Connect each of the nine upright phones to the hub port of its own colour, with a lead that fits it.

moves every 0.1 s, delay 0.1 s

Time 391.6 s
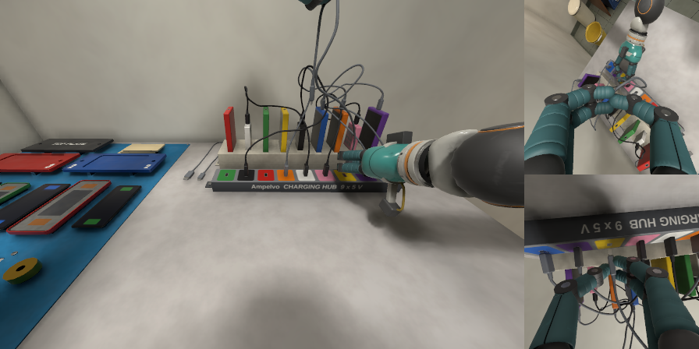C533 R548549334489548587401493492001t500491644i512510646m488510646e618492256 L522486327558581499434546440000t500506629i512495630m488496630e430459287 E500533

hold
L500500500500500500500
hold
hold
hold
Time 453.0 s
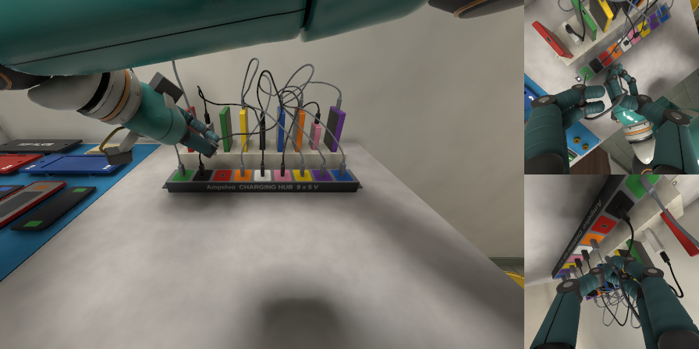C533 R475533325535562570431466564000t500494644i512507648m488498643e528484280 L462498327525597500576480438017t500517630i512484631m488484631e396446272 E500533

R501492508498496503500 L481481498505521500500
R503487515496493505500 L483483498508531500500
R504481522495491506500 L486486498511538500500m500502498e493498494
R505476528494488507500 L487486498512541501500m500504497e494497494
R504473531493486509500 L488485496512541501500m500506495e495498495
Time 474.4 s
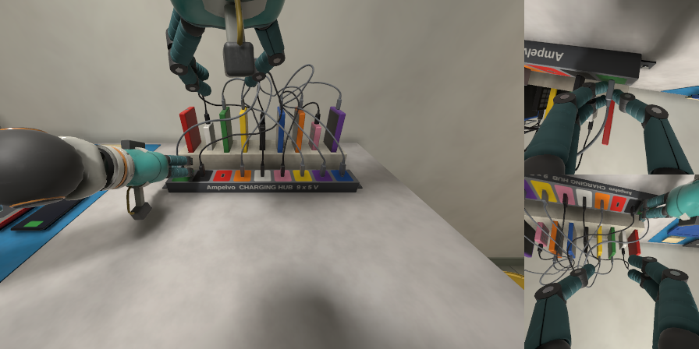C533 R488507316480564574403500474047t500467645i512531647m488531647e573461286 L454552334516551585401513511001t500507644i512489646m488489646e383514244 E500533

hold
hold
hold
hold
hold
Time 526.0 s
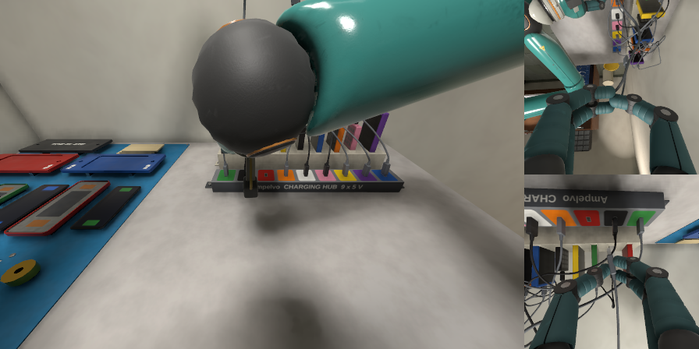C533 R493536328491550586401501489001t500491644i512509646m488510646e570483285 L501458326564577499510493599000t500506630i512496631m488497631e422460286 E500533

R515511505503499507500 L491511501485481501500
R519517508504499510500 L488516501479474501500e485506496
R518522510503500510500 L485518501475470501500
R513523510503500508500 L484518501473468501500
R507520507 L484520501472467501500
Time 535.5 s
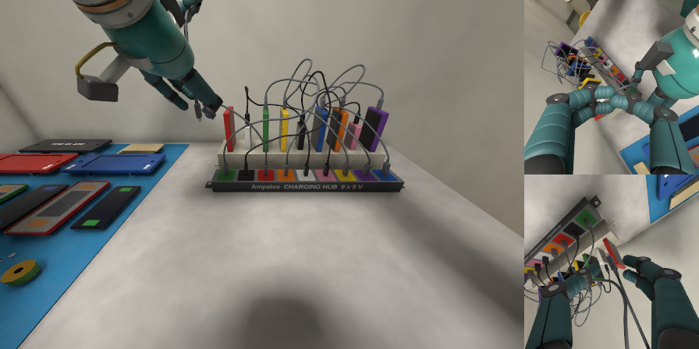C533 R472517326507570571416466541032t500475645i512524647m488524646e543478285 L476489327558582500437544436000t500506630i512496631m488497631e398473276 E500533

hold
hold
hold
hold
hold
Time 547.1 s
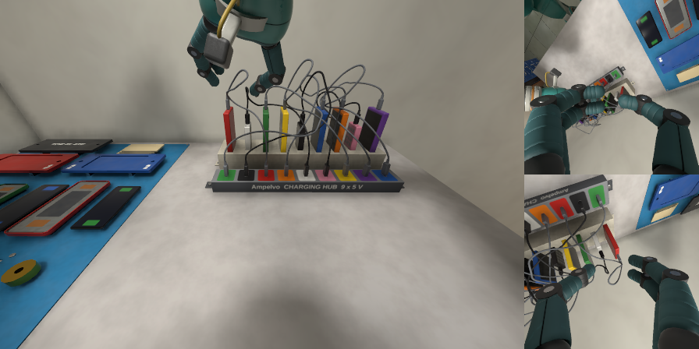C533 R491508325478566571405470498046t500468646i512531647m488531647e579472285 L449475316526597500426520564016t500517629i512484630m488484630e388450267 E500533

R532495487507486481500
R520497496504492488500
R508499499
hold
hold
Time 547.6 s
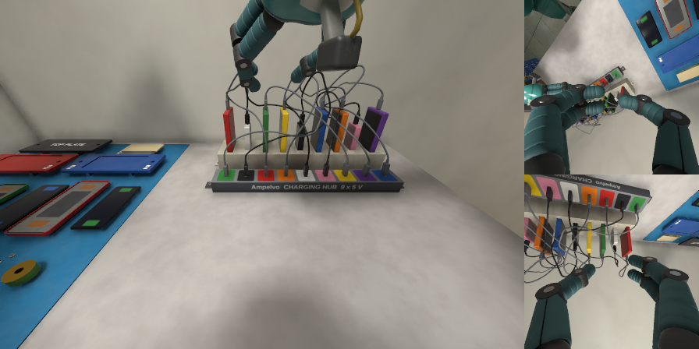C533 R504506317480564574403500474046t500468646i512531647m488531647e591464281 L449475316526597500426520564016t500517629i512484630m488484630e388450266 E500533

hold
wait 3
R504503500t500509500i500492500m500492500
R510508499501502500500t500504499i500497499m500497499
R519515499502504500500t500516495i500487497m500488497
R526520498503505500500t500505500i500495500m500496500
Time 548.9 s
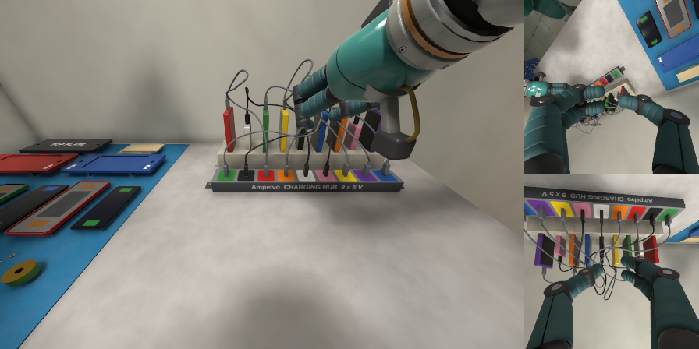C533 R524521316489558581401500486022t500481645i512520646m488520646e604474273 L449475316526597500426520564016t500517629i512484630m488484630e388450266 E500533

R537533501505507501500t500491504i500505503m500505503e522518480
R534535505504507501500
R529534511504505501500t500493502
R522535519502503500500i500502500
R515534525501502500500
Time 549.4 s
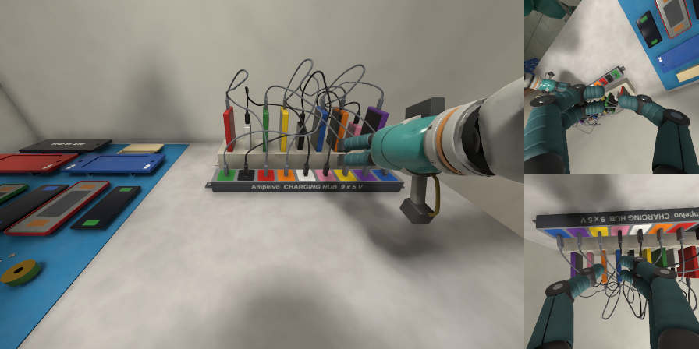C533 R543538318498551586400500498022t500480645i512519647m488519647e615484263 L449474316526597500426520564016t500517629i512484630m488484630e388450267 E500533

R507528528
R502522528e490508506
R501514523e491503507
R500508515500500500500
R500504507
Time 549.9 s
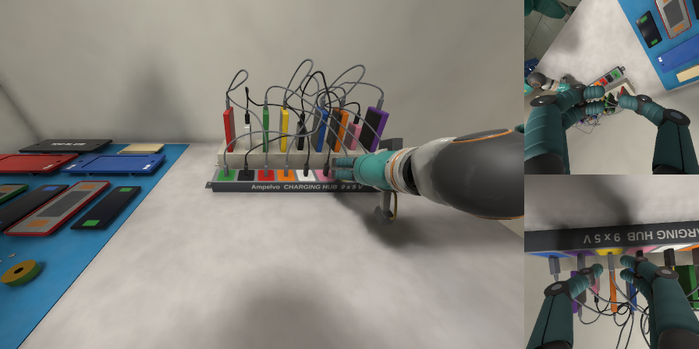C533 R547552332500550587400500500023t500479645i512520646m488520647e612489263 L449474316526597500426520564016t500517629i512484630m488484630e388450266 E500533

hold
hold
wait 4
R500500501t500504500i500495500m500495500
R499499502500501500500
Rt500504500m500495500
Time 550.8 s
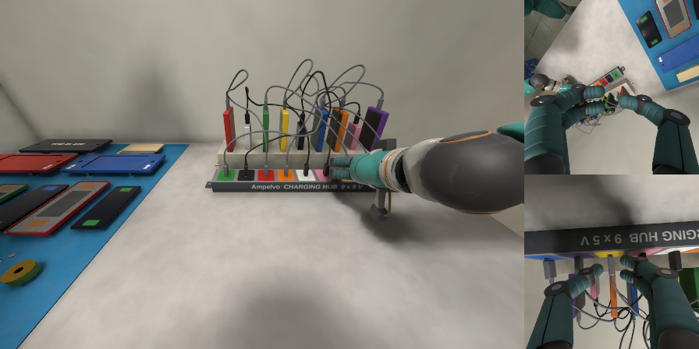C533 R547553334500550586400500500022t500480645i512519646m488519647e612489264 L449474316526597500426520564016t500517629i512484630m488484630e388450267 E500533

Rt500504500i500495500m500494500
R501500500t500504500i500495500m500495500
Rt500504500i500495500m500494500
Rt500504500i500495500m500494500
Rt500504500i500495500m500499499
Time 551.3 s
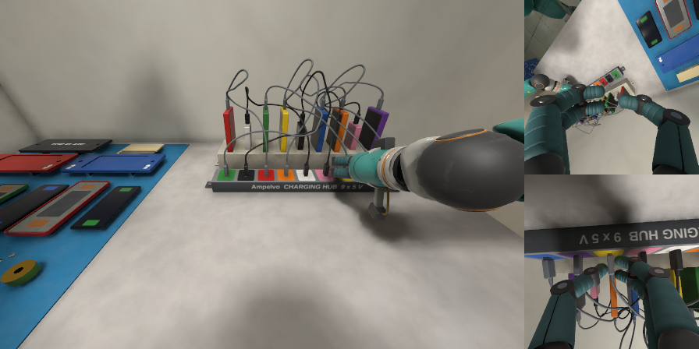C533 R547552334500550586400500501008t500486645i512512647m488511647e611489264 L449474316526597500426520564016t500517629i512484630m488484630e388450267 E500533

Rt500499500i500495500m500500499
Rt500507497i500495498m500492497
Rt500521489i500484492m500480492
Rt500533479i500475485m500472485
Rt500535476i500473483m500471483
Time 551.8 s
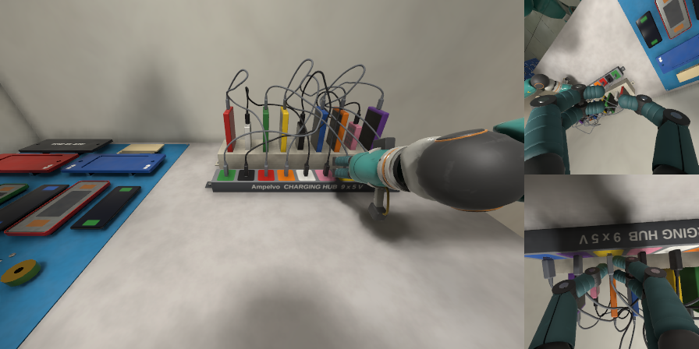C533 R547552334500550586400500500003t500488645i512508647m488508647e611489264 L449474316526597500426520564016t500517629i512484630m488484630e388450267 E500533

hold
hold
R500502499502500501500
R501503498505500502500
R501504498506500502500
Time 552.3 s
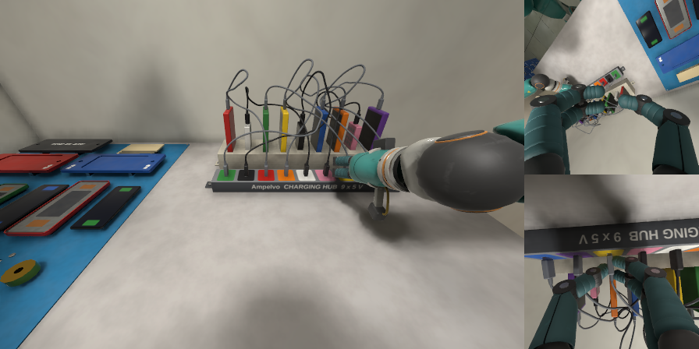C533 R547553334500549587400499500001t500489644i512508646m488508646e611490264 L449474316526597500426520564016t500517629i512484630m488484630e388450266 E500533

R501504498505500502500
R501505497505500502500
R501506497505500502500
R501508498
R501510498
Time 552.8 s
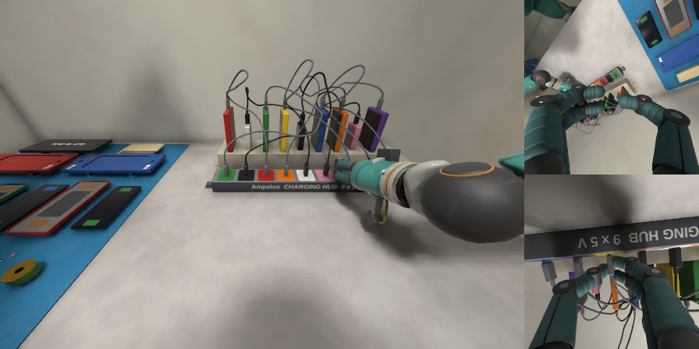C533 R547553334498539592400495500001t500489644i512507646m488508646e612495261 L449475316526597500426520564016t500517629i512484630m488484630e388450267 E500533

R501512499
R500513499
R500515498
R501516498
R501517498
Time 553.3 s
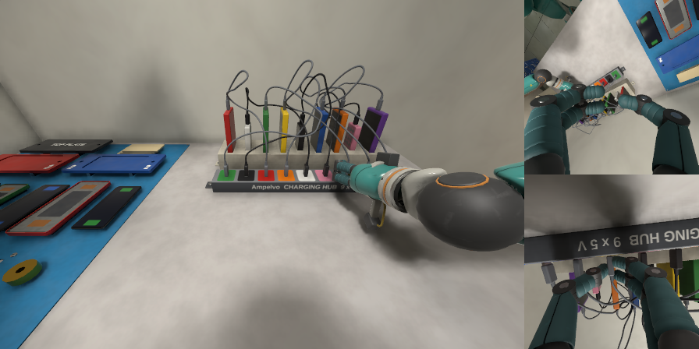C533 R547554334498536593400495500001t500489644i512507645m488508646e612497261 L449475316526597500426520564016t500517629i512484630m488484630e388451267 E500533

R501515498
R501510498
R500504498
R500503498
hold
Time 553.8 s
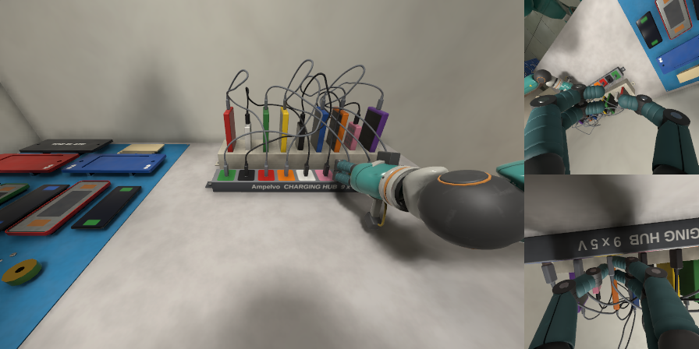C533 R547553334498538593400495500001t500490644i512508645m488508646e612496261 L449475316526597500426520564016t500517629i512484630m488484630e388451267 E500533

hold
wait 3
R500500500500500500500
hold
hold
hold
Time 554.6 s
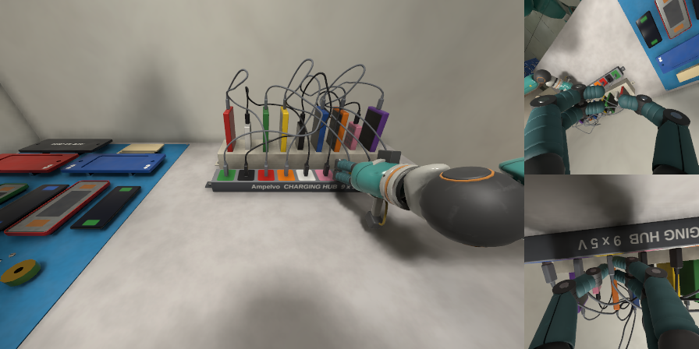C533 R547553334498538592400495500001t500490644i512508645m488508646e612496260 L449474316526597500426520564016t500517629i512484630m488484630e388450267 E500533

Rt500529482i500477488m500475487
Rt500513494i500490496m500489495
Rt500499500i500501500m500501500
Rt500498500i500502500m500502500
Rt500497500i500502500m500502500
Rt500497500i500503500m500503500
Rt500492500i500509500m500510499
Rt500494500
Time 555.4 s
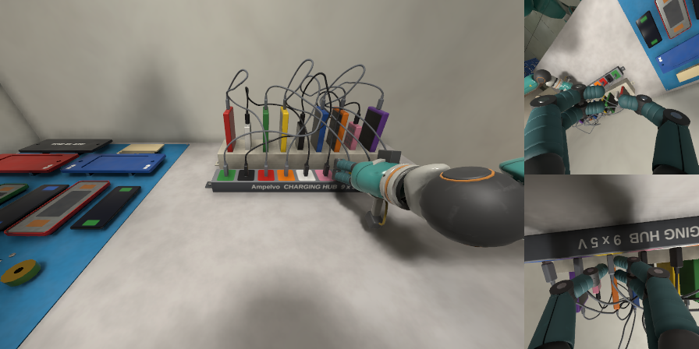C533 R547553334498538593400495500009t500486645i512511646m488511647e612496260 L449474316526597500426520564016t500517629i512484630m488484630e388450266 E500533

Rm500506500
hold
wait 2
Rt500499501
R500500496
R501499490499500500500
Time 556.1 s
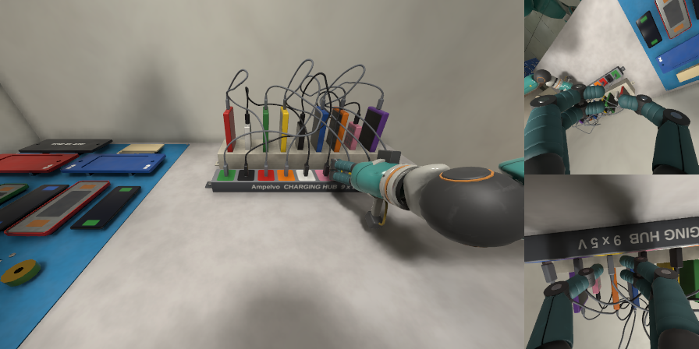C533 R547553334498538592400495500023t500479645i512519646m488520647e612496261 L449474316526597500426520564016t500517629i512484630m488484630e388450267 E500533

R504495484
R508491479498500499500
R514489478497500498500
R522490479496500498500
R530494486495501498500e521476484
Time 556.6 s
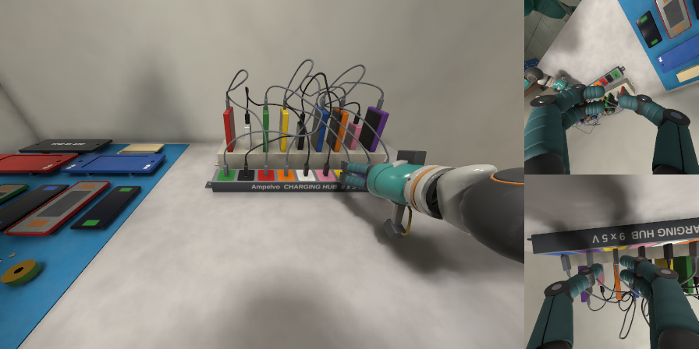C533 R550550325498541591400496500024t500479646i512519646m488520647e617492257 L449474316526597500426520564016t500517629i512484630m488484630e388450267 E500533

R535499494494500498500e520473484
R533504505494500498500
R529509514495500498500
R520508521
R512509523499500500500
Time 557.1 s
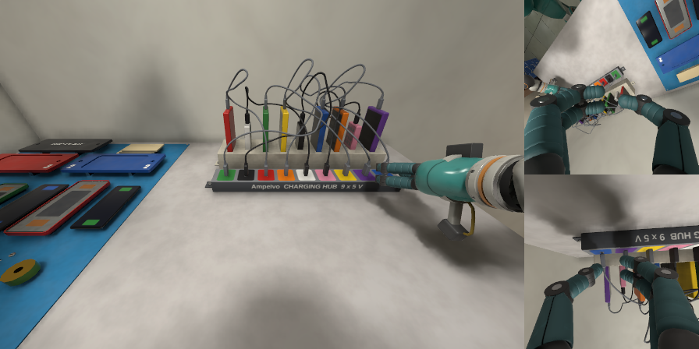C533 R567550324500549587400500500024t500479646i512519646m488520647e626481249 L449474316526597500426520564016t500517629i512484630m488484630e388450267 E500533

R505508519
R501506514
R500504507
R500502502
Ri500501501
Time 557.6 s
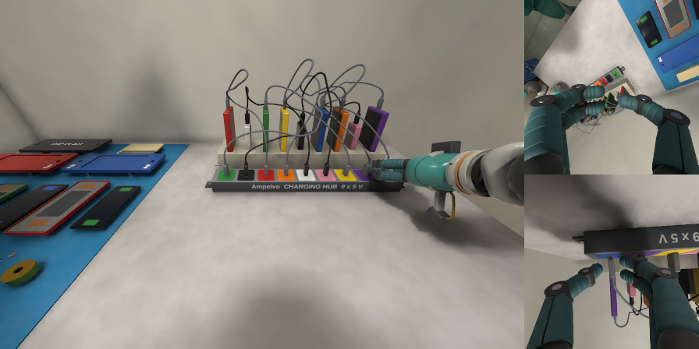C533 R570553333500550587400500500024t500479646i512519646m488520647e625482251 L449474316526597500426520564016t500517629i512484630m488484630e388450267 E500533

hold
hold
Ri500502501
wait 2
R501501502t500506500i500497501m500495500
R500500503i500496501
R500499504t500506500i500496500m500495500
R500499503499500499500t500506500i500494500m500495500
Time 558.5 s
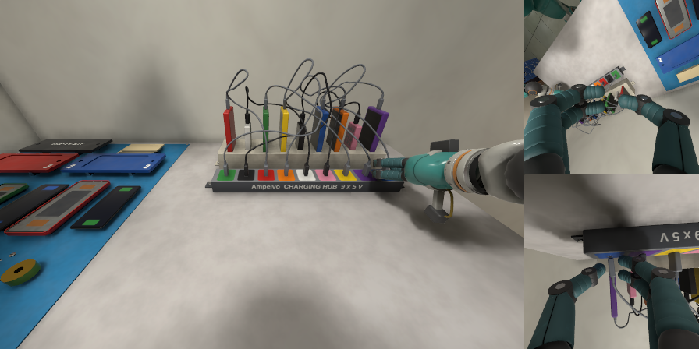C533 R570553333500550586400500500015t500484646i512516647m488516647e625482251 L449474316526597500426520564016t500517629i512484630m488484630e388450267 E500533

R499499502t500506500i500494500m500495500
Rt500506500i500495500m500495500
Rt500501500i500494500m500494500
Rt500502499i500499499m500499499
Rt500516492i500489495m500489495
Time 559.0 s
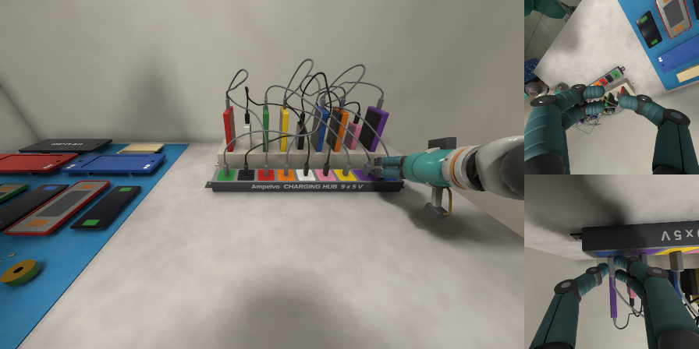C533 R570553334500551586400501500006t500488647i512510647m488511648e624482252 L449474316526597500426520564016t500517629i512484630m488484630e388450267 E500533

Rt500529483i500480489m500479489
Rt500537474i500472484m500471484
Rt500535475 L500500500
Rm500472484
Rt500534476
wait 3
R499501498505501502500
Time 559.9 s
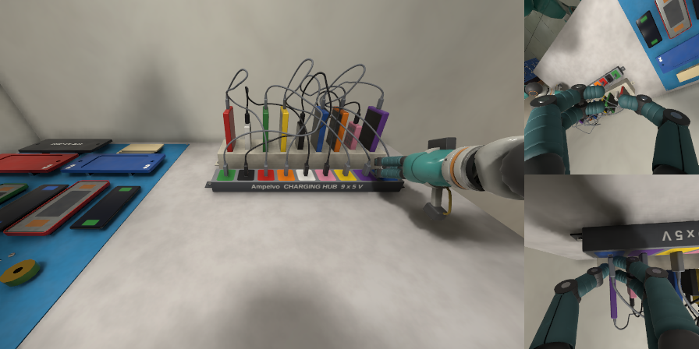C533 R570553334500551586400501500002t500491645i512509646m488510646e624482252 L449474316526597500426520564016t500517629i512484630m488484630e388450267 E500533

R500502497509500504500
R500503496510500505500
R499504496509500504500
R499506497506500503500
R499508498
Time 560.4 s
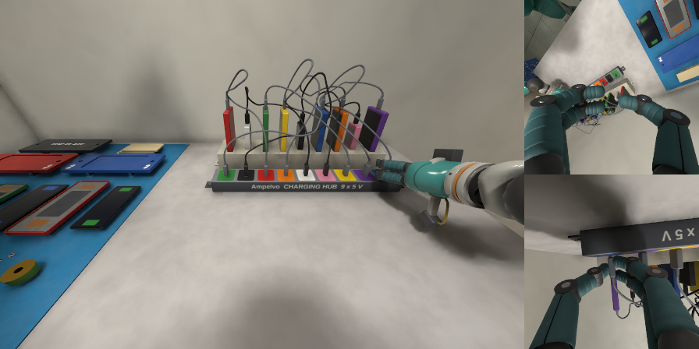C533 R570553333498539592400495500002t500491645i512509646m488510646e625488249 L449474316526597500426520564016t500517629i512484630m488484630e388450267 E500533

R499510498e497503503
R499512499e497503504
R499513499e497506502
R499515499
R499516499
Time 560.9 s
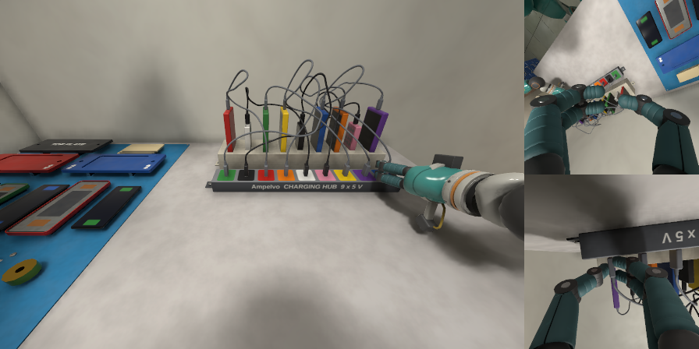C533 R570554334498535594400494500002t500491645i512508646m488510646e625489249 L449475316526597500426520564016t500517629i512484630m488484630e388450267 E500533

R499514498
R499508498
R499501498
R499500498
hold
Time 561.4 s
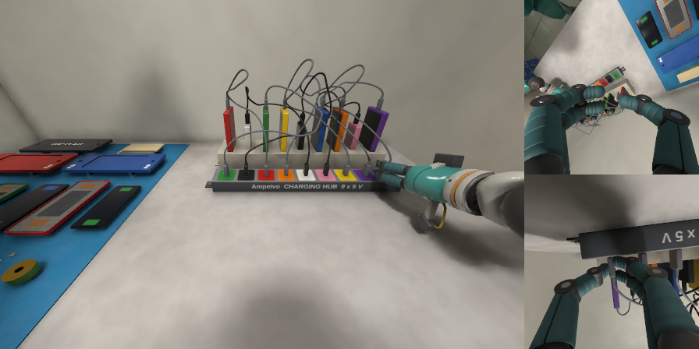C533 R570554333498536593400494500002t500491645i512508646m488510646e625489249 L449475316526597499426520564016t500517629i512484630m488484630e388450267 E500533

hold
hold
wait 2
R498499499
hold
R497497499
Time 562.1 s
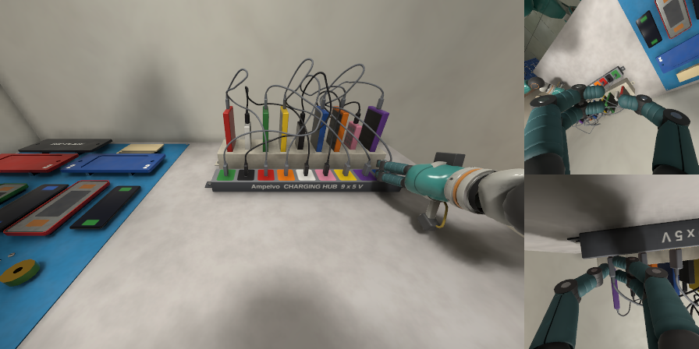C533 R570553333498537593400494500002t500491645i512508646m488510646e625488248 L449474316526597500426520564016t500517629i512484630m488484630e388450267 E500533

R497496499
hold
R497496499500500500500
hold
hold
hold
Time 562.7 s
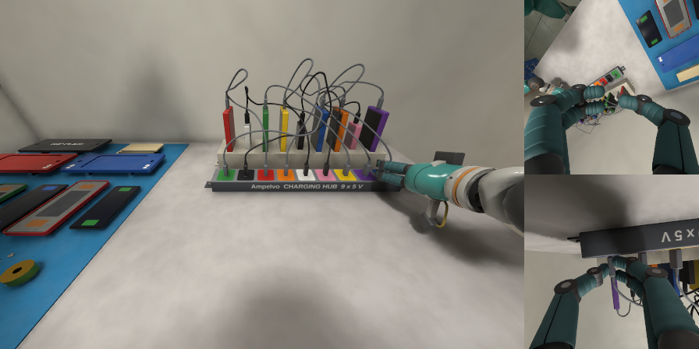C533 R570553333498538593400494500002t500490645i512508646m488510646e625488249 L449474316526597500426520564016t500517629i512484630m488484630e388450266 E500533

hold
hold
R499499499500500500500
hold
R499499499
hold
R500500500
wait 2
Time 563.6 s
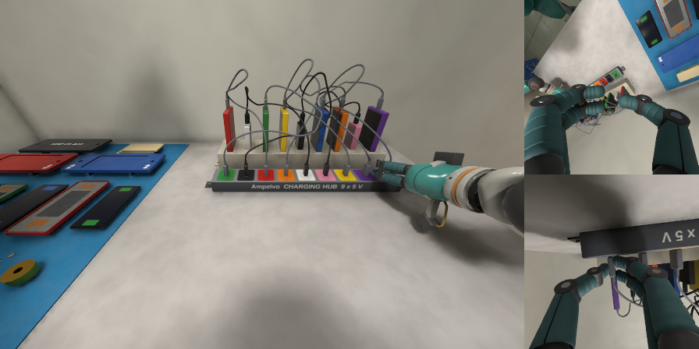C533 R570554333498538593400495500002t500491645i512509646m488510646e625488249 L449474316526597500426520564016t500517629i512484630m488484630e388450267 E500533

hold
Rt500526485i500480490m500480490
Rt500508497i500494498m500494498
Rt500499500i500501500m500501500
Rt500498500i500502500m500502500
R500500500t500497499i500503499m500503499
Rt500497500i500504500m500504500
Rt500495500i500505500m500504500
hold
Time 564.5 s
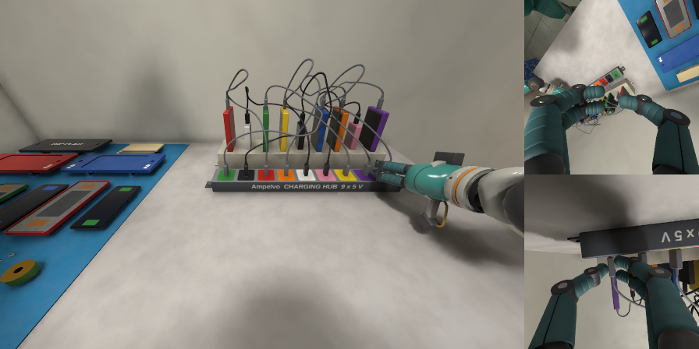C533 R570554333498538593400494500010t500486645i512512646m488514646e625488249 L449474316526597500426520564016t500517629i512484630m488484630e388450267 E500533

hold
hold
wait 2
R500499500499500499500
R499497499496500499500
R498495499493500498500
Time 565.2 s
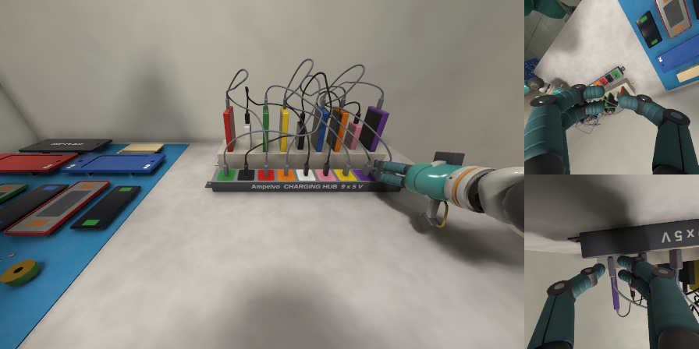C533 R570553333498538592400495500017t500482645i512516646m488517647e625488249 L449474316526597500426520564016t500517629i512484630m488484630e388450267 E500533

R499496499491500496500
R499498500492500496500
R500499500495500498500
hold
hold
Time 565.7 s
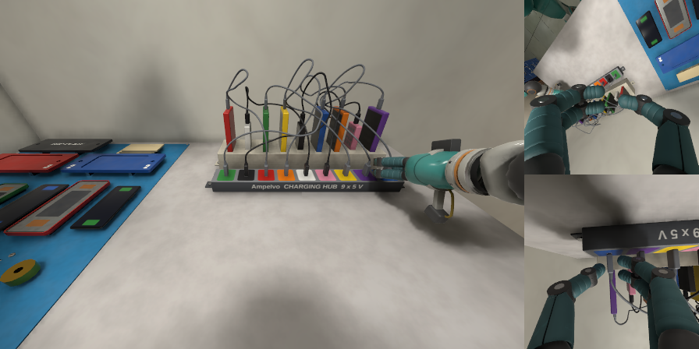C533 R570552333501549587400500501017t500482645i512516646m488517647e625482251 L449474316526597500426520564016t500517629i512484630m488484630e388450267 E500533

hold
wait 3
R501501502496499498500t500505500i500496500m500495500
R501501504493498497500
Rt500505500i500496500m500495500
Rt500505500i500496500m500495500
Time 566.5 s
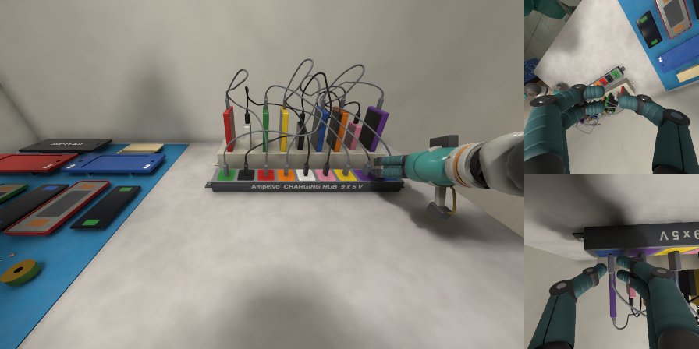C533 R570552334501554584400502499011t500486645i512514646m488514647e624480252 L449474316526597500426520564016t500517629i512484630m488484630e388450267 E500533

R500500500t500501500i500496500m500495500
Rt500499500i500496500m500495500
Rt500508497i500495498m500494498
Rt500523488i500486493m500485492
Rt500534478i500477487m500476486
